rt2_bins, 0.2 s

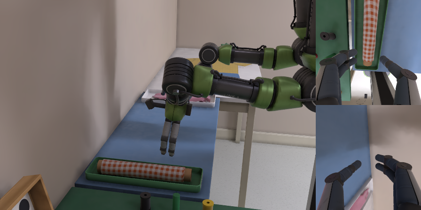R 491 -212 896, 84 3 -54, 54 2 84, 32, tips 0 -25 145, 12 24 147, -12 24 146. L 411 210 899, 12 -1 -99, -1 -100 1, 52, tips 0 35 145, 12 -34 147, -12 -34 147. Base. Camera 260 1140 1365, 19 -92 -34, -98 -20 1

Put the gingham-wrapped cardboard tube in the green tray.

0 128 128 128 128 128 128 190 128 128 128 128 128 128 128 128 128 119 128 135 129 123 127 148 128 128 128 128 128 128 128 128 128 128 128 128
